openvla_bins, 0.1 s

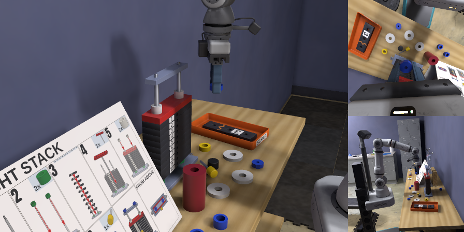R 104 -76 957, 1 92 39, 2 39 -92, 32. Camera 1378, 0 -92 -39

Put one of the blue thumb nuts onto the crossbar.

115 120 118 128 115 122 0
